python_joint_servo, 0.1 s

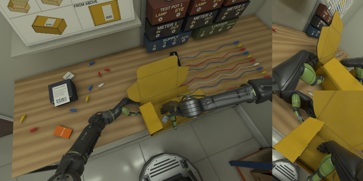R joints 83 27 -106 105 62 -65 82, 421 -37 832, -35 4 -94, 93 12 -35, 90, tips 15 -13 122, 21 93 126, 3 91 125, -12 93 121, -28 93 108. L joints 72 36 -116 62 20 47 129, 522 85 849, -38 -86 -34, -92 40 0, 48, tips 15 -16 124, 21 -79 126, 4 -77 126, -13 -78 122, -28 -81 109. Torso joints 419. Base. Camera 309 168 1539, 41 -13 -90, -34 -94 -1
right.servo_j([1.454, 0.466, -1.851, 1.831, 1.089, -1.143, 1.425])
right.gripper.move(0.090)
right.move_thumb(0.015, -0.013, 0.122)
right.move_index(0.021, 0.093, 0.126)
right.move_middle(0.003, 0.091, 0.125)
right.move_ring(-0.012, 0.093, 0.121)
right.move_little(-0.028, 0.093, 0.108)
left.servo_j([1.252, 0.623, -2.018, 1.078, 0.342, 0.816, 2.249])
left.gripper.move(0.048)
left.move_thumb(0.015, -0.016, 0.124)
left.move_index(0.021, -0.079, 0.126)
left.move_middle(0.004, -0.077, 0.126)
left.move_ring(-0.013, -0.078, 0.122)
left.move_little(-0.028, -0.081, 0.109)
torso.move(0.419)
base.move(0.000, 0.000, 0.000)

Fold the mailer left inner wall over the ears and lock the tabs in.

right.servo_j([1.434, 0.456, -1.860, 1.796, 1.118, -1.131, 1.394])
right.gripper.move(0.075)
right.move_thumb(0.015, -0.004, 0.124)
right.move_index(0.021, 0.096, 0.125)
right.move_middle(0.004, 0.098, 0.125)
right.move_ring(-0.013, 0.092, 0.121)
right.move_little(-0.028, 0.094, 0.108)
left.servo_j([1.253, 0.647, -2.019, 1.132, 0.336, 0.796, 2.234])
left.gripper.move(0.035)
left.move_thumb(0.016, -0.031, 0.122)
left.move_index(0.021, -0.071, 0.125)
left.move_middle(0.004, -0.075, 0.125)
left.move_ring(-0.013, -0.074, 0.122)
left.move_little(-0.028, -0.077, 0.109)
